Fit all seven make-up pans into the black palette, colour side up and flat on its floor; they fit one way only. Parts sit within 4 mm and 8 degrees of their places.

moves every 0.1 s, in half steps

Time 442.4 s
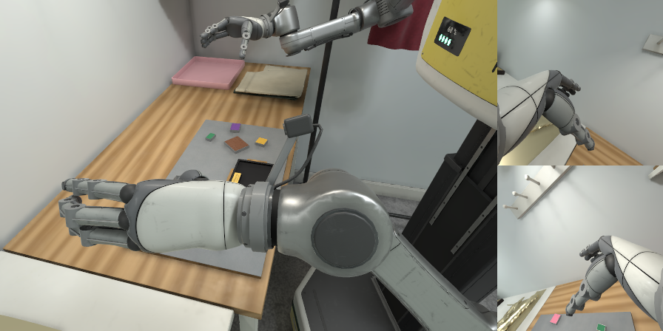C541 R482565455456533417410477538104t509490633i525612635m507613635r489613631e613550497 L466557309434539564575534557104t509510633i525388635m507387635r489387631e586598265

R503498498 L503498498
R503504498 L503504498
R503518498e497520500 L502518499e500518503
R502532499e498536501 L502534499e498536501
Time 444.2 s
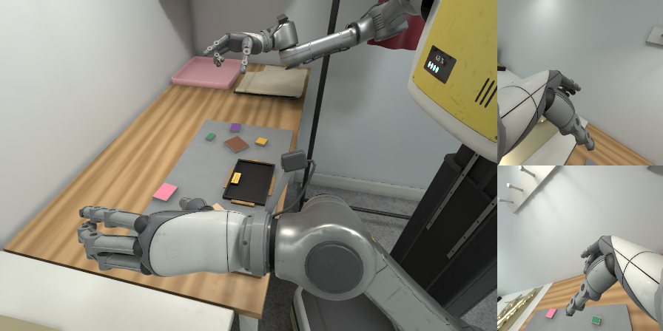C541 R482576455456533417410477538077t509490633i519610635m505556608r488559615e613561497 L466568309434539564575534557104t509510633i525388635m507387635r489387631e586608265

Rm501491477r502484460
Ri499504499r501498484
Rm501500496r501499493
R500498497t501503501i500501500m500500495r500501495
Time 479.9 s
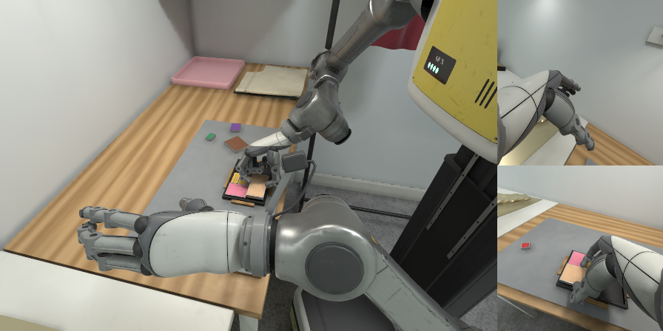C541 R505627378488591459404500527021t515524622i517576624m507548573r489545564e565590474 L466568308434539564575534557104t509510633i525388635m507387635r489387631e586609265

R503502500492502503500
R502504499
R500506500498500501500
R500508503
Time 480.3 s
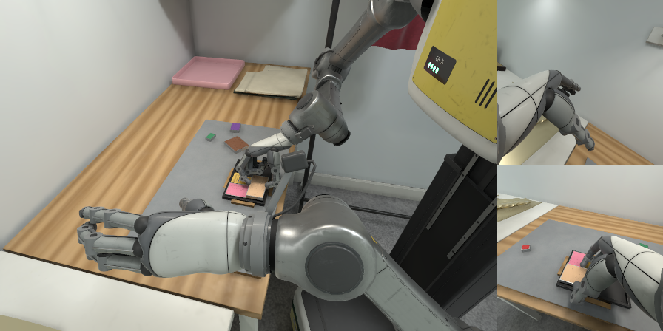C541 R505628378487589456404500528021t515524622i517576624m507548573r489545564e568590474 L466568308434539564575534557104t509510633i525388635m507387635r489387631e586609265

R500508503
R502506499
R502502496e492500499
hold
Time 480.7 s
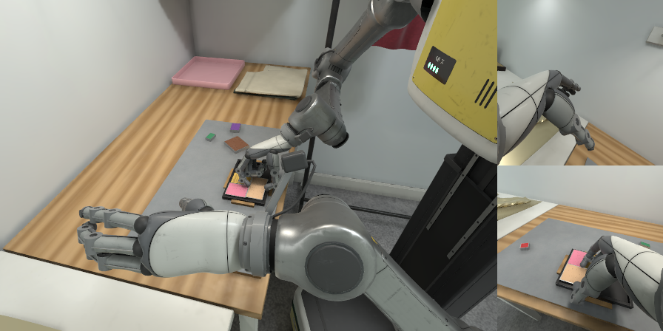C541 R505630377487589456404499528021t515524622i517576624m507548573r489545564e568590475 L466568308434539564575534557104t509510633i525388635m507387635r489387631e586609265

hold
hold
hold
hold
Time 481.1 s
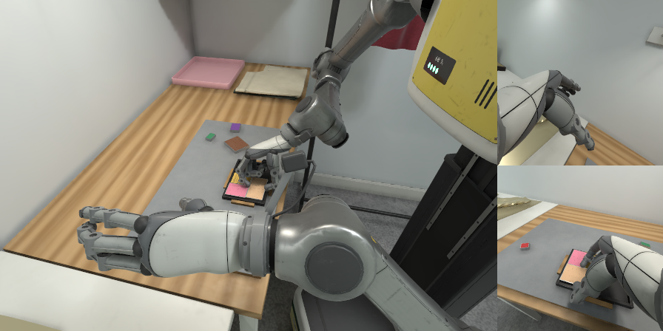C541 R505630377487589456404500528021t515524622i517576624m507548573r489545564e567590475 L466568308434539564575534557104t509510633i525388635m507387635r489387631e586609265

Rt500502499i500498499
R502496499t500501500i500499500
R502492499t500499500i500501500
R500486497500498500500
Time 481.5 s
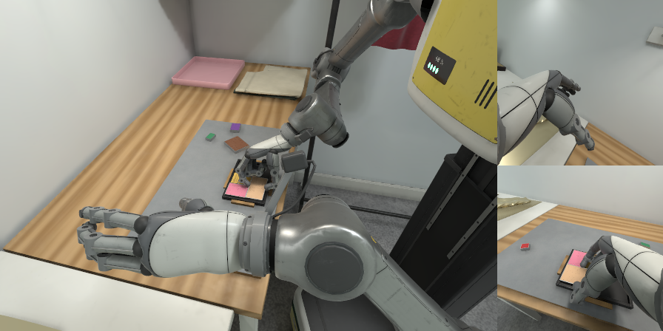C541 R505629377487589456404500528022t515524622i517576624m507548573r489545564e567590475 L466568308434539564575534557104t509510633i525388635m507387635r489387631e586609265

R493476487502492499500t500498500i500503500m500500501r500500501
R483470473504484499500t499496500i499505500m500499504r500499504
R466478453506470498500t500497500m500499505r500499505
R452486433507460500500m500500505r500499505e396474476
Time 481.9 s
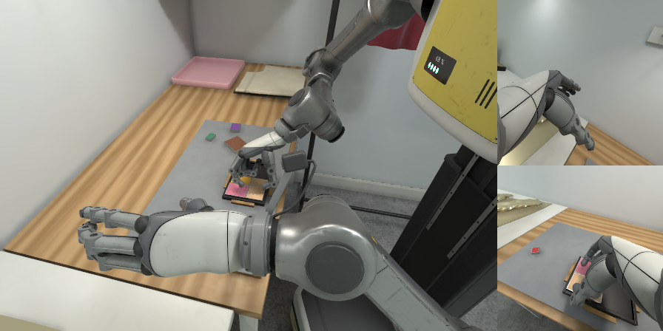C541 R501624371493590457401500515027t515521622i516581624m507547577r489544568e557588473 L466568308434539564575534557104t509510633i525388635m507387635r489387631e586609265

R443492421507456500500e387470463
R441496414509456499500i500499500m500500502e389468452
R446496418507462500500r500499501e401470448
R452498426506468501500i500499499e417474449
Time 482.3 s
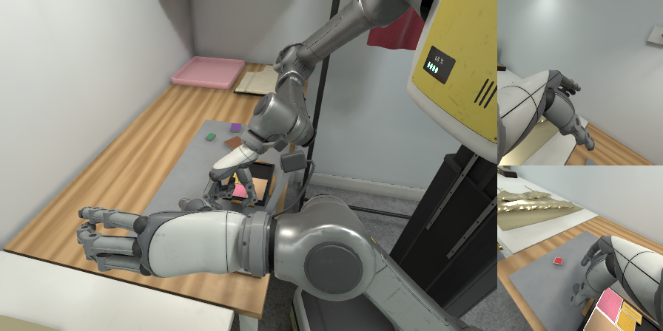C541 R488624354506593463401500483027t515521622i516581624m507547580r489544571e533582462 L466569308434539564575534557104t509510633i525388635m507387635r489387631e586609265

R462502444504476502500e440480457
R472504458501484502500
R484504474
R493506487
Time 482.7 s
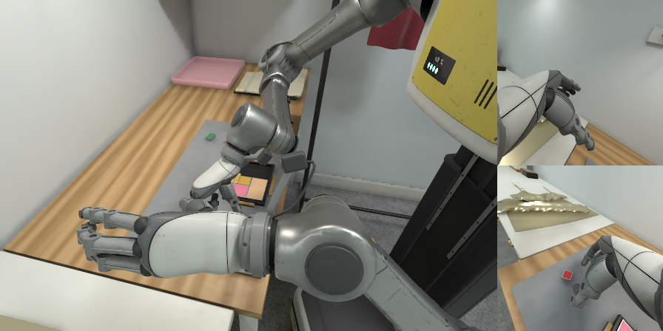C541 R482625344510594466404500471027t515521622i517580623m507547580r489543571e524579455 L466569308434539564575534557104t509510633i525388635m507387635r489387631e586609265

R498504497500500500500
hold
hold
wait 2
R505502494t500503500i500497500
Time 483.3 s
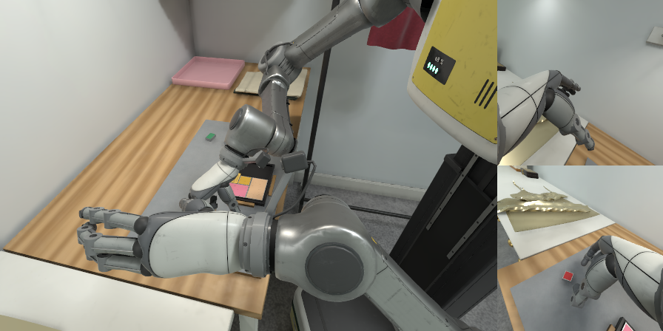C541 R481626344511594466404500471027t515521622i517580623m507547580r489543571e524580454 L466568308434539564575534557104t509510633i525388635m507387635r489387631e586609265

R508508484t501507500i501493500
R509514479t501510500i501491501
R509518479t501505500i501496501
R507516483t501505500i501496500
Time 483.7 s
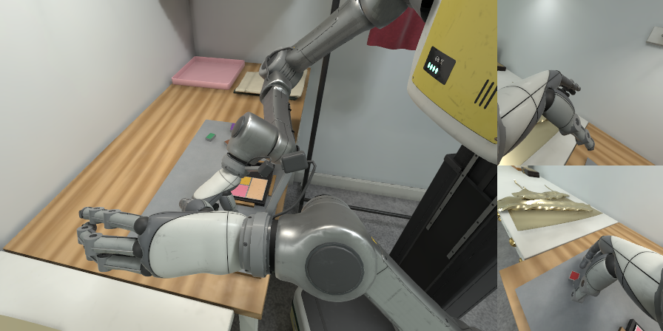C541 R483629340511594467404500471015t516529622i518572624m507547580r489543571e525583450 L466568308434539564575534557104t509510633i525388635m507387635r489387631e586609265

R506514488t500502499i500497499
R504510495498502501500t500505499i500494498m500500497r500501498
R503506498t500501500i500499500m499500500r501500500
Rm500500501
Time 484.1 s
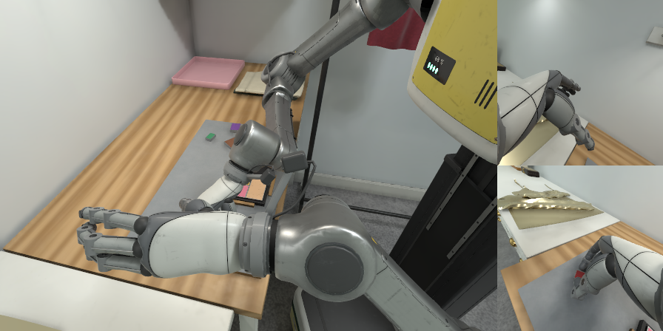C541 R483632338510593466404500472009t517533622i518568623m507547578r489544570e526585448 L466568308434539564575534557104t509510633i525388635m507387635r489387631e586609265

Rr500500501
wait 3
Rt500503500i500497500
Rt501505500i500495500
hold
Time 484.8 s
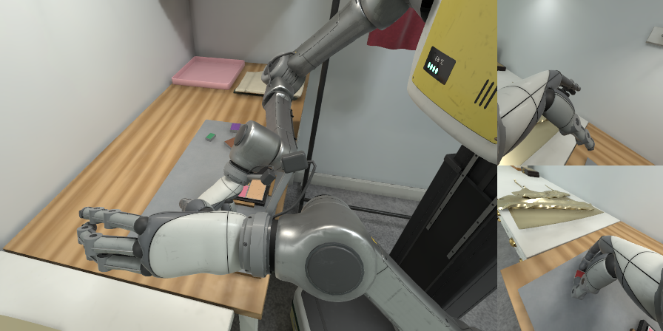C541 R483632338510593466404500472007t517534622i518567624m507547580r489544571e526585448 L466568308434539564575534557104t509510633i525388635m507387635r489387631e586609265

Rt501505500i501495500
Rt500501499i500498499
Rt500504499i501495498m500500499r500500499
Rt500507497i501493496m500500496r500500497
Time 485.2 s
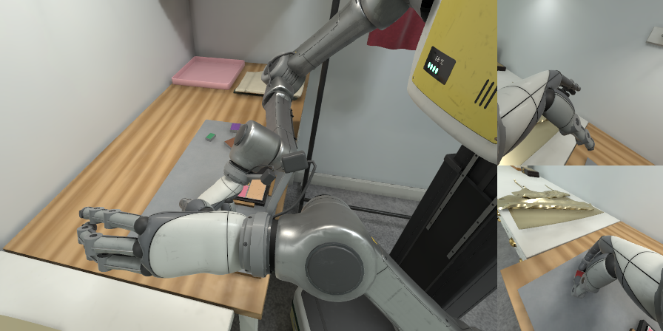C541 R483632338510593466404500472005t517535622i518566624m507547580r489544571e526585448 L466568308434539564575534557104t509510633i525388635m507387635r489387631e586609265

hold
R503492500t501508498i501493497m500500496r500500497
R503480500t501508498m500500497r500500497
R504472512500504500500t501508498m500500497r500500497e491486511
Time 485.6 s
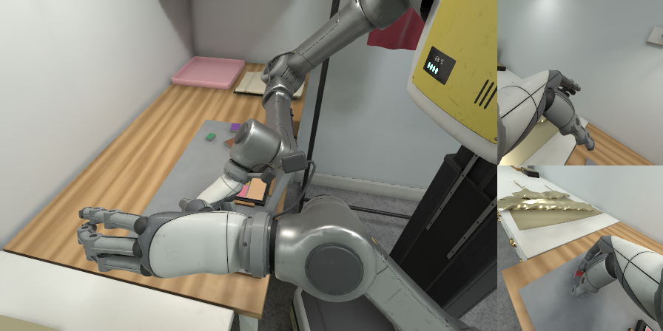C541 R483630338510593466404500472005t517535623i518566624m507547575r489544567e526585449 L466568308434539564575534557104t509510633i525388635m507387635r489387631e586609265

R506468533500512500500t501508497m500500497r500501497
R512474558501520502500
R517484582500528500500t501508497m500500497r500501497
R517492596500532500500e553502560
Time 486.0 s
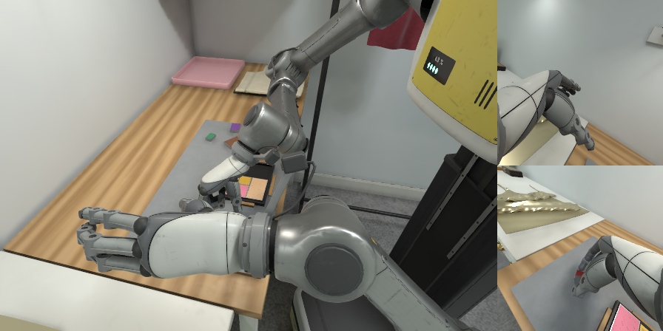C541 R485625350505593465401500486005t517536622i518566624m507547571r489545563e531584457 L466568308434538564575534557104t509510633i525388635m507387635r489387631e586609265

R520496599500532500500t501508498m500501497r500501497e556496563
R518498600502530499500e560494563
R518500600502528499500e562488562
R520502599501526502500e559482561
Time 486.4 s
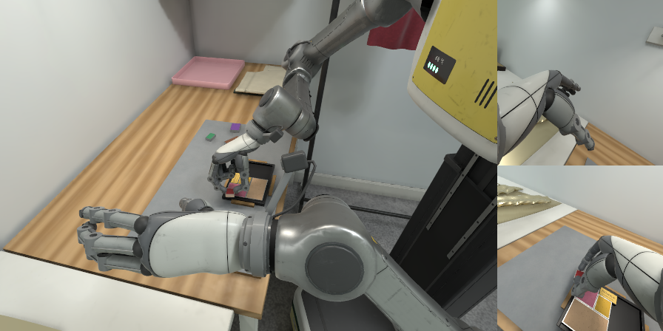C541 R488624372497593464400500509005t517536623i518566624m507548568r489546561e544583471 L466568308434539564575534557104t509510633i525388635m507387635r489387631e586608265

R520502599501526502500e559478561
R517502589502522499500
R513502572502516499500
R511504553500510500500
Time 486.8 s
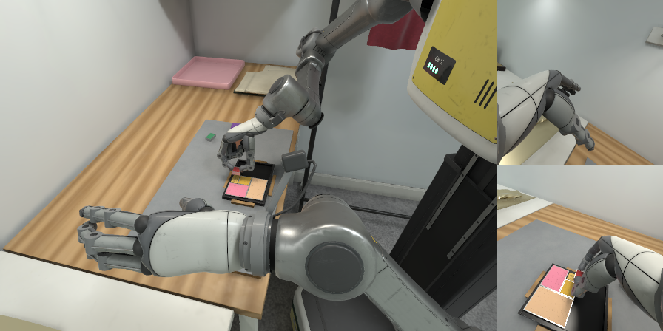C541 R492625391491593465403500525005t517536623i518566624m507548568r489546560e556577483 L466568309434539564575534557104t509510633i525388635m507387635r489387631e586609265

R509504536501506502500
R504504519
R502508506
R501506502
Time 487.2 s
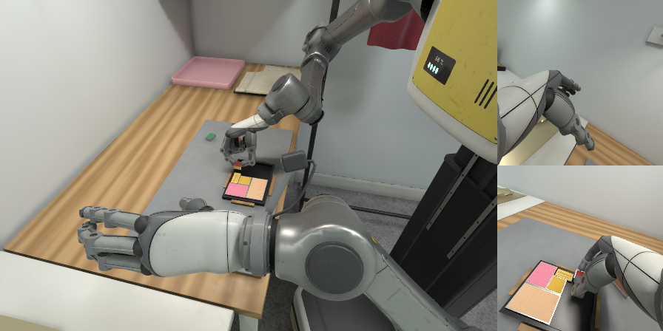C541 R492626396490593466404499527005t517536623i518566624m507548568r489546560e560576486 L466568309434539564575534557104t509510633i525388635m507387635r489387631e586609265

hold
hold
hold
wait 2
R503502498497500500500
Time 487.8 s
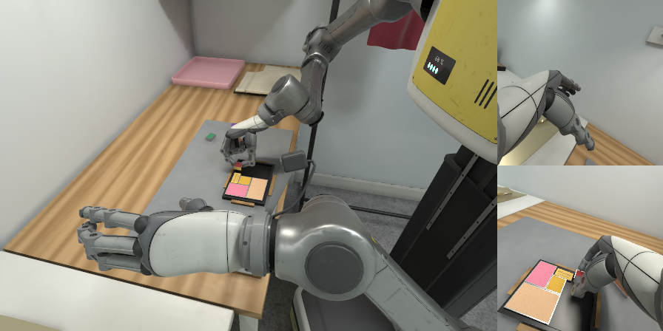C541 R492627397490593466404499527005t517536623i518566624m507548568r489546560e561576486 L466568309434539564575534557104t509510633i525388635m507387635r489387631e586609265

R503504498494500499500
R503506498496500501500
R503506498e500498500
R502506499
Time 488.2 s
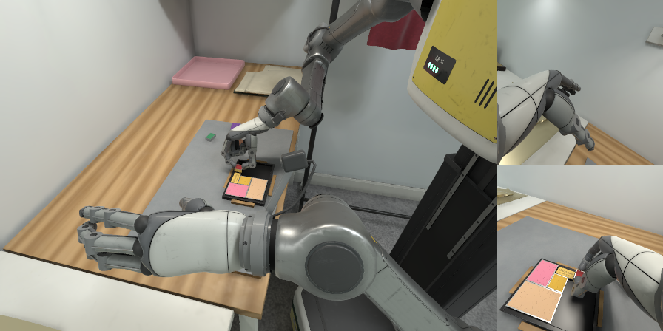C541 R493628396490593463404500527005t517536623i518566624m507548568r489546560e562576487 L466568309434539564575534557104t509510633i525388635m507387635r489387631e586609265

R501504502
R503504500
R504502499
R503504498
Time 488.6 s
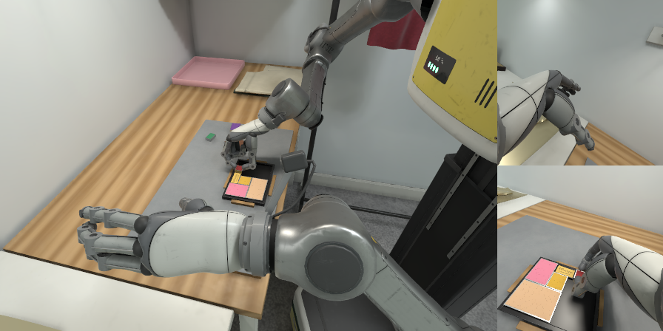C541 R493629396490593464404500527005t517536623i518566624m507548568r489546560e562576487 L466568309434539564575534557104t509510633i525388635m507387635r489387631e586608265

R500506497
R498506497
hold
hold
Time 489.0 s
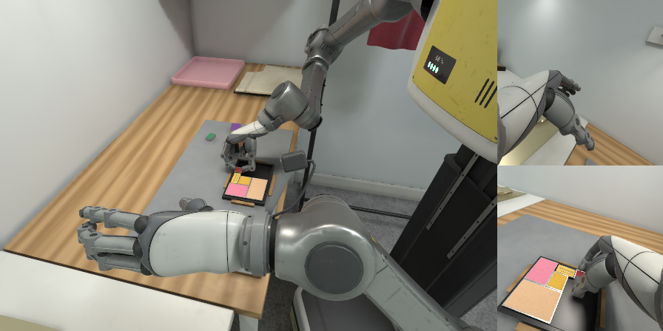C541 R492631396490593464404500527005t517536623i518566624m507548568r489546560e562577486 L466568309434539564575534557104t509510633i525388635m507387635r489387631e586608265

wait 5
Rt500504499i500496499
R502496499t500501500i500499500
R502490499t500499500i500501500
R500484500
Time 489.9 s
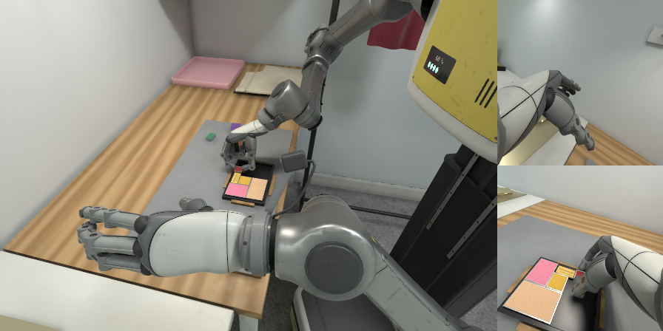C541 R492629396490593464404500527006t517535623i518566624m507548568r489546560e562576486 L466568309434539564575534557104t509510633i525388635m507387635r489387631e586608265

R495476511500502500500t500498500i500502500
R492468526500506500500t499496500i499504500m500499505r500499504
R480474551502510499500t500497499m500500506r500499506e497460530
R469486574502512499500i500501499m500500507r500499506e500450534
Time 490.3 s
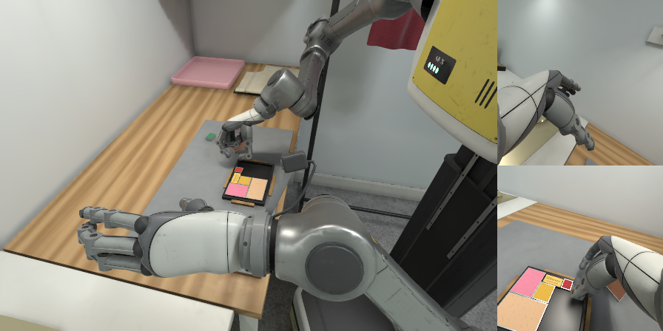C541 R488624404488593464405500532011t517532622i518570624m507547573r489545565e562571490 L466568308434539564575534557104t509510633i525388635m507387635r489387631e586609265

R463492589502514499500m500500506r500499506e509446536
R462496594503514500500m500500505r500499505e512446533
R460498595503514500500e509446530
R460498595503512500500m499500502
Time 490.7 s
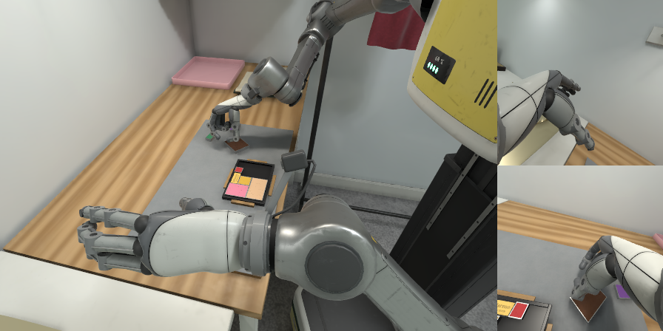C541 R479624426485593467409501542011t517532622i518570623m507547579r489544571e564558498 L466568309434539564575534557104t509510633i525388635m507387635r489387631e586609265

R463500589503512500500
R467502578503510500500m500500501
R476502562503508500500
R482502547
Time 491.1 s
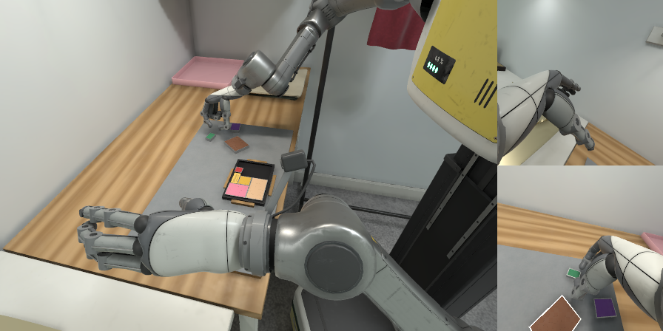C541 R472625442484594469412500548011t517532622i518570623m507547580r489544571e566551501 L466568309434539564575534557104t509510633i525388635m507387635r489387631e586609265

R490504527
R495504511500502500500
R501502502
Re494498499
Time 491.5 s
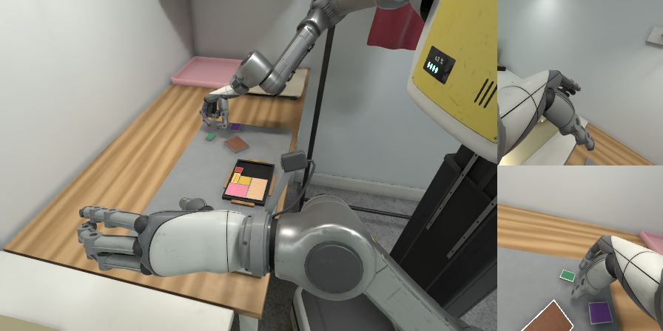C541 R471626445484594469412501548011t517532622i518570623m507547580r489544571e566551502 L466568309434539564575534557104t509510633i525388635m507387635r489387631e586609265

R502498499
hold
hold
R499504491
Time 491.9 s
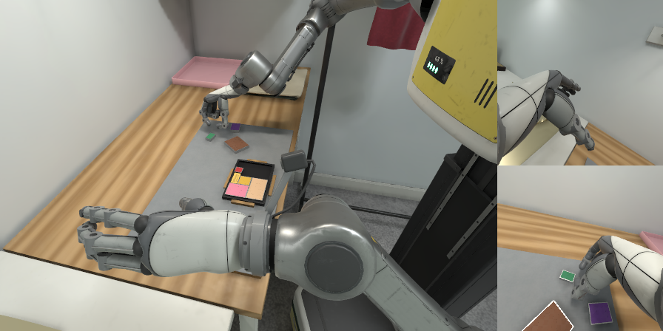C541 R471626444484594469412501548011t517532622i518570623m507547580r489544571e566550502 L466568309434539564575534557104t509510633i525388635m507387635r489387631e586609265

R494508482
R491512477503498500500
R491516477
R492516481
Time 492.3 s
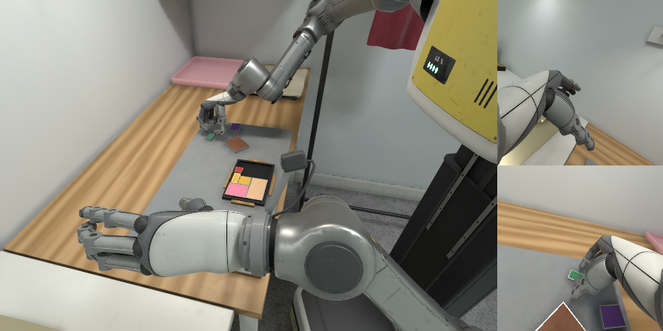C541 R468630440484594470412500548011t517532622i518570623m507547580r489544571e563555499 L466568309434539564575534557104t509510633i525388635m507387635r489387631e586609265

R496514488
R500508493
R502504496
hold
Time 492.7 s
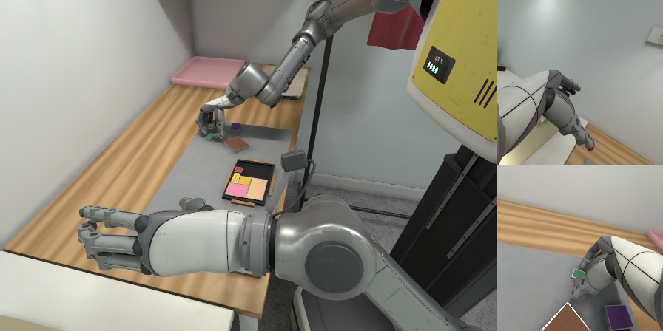C541 R468632439484594470412500548011t517532622i518570623m507547580r489544571e563558498 L466568309434539564575534557104t509510633i525388635m507387635r489387631e586609265

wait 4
Rt500503500i500497500
Rt501505500i501495500
hold
Rt501505500i501495500
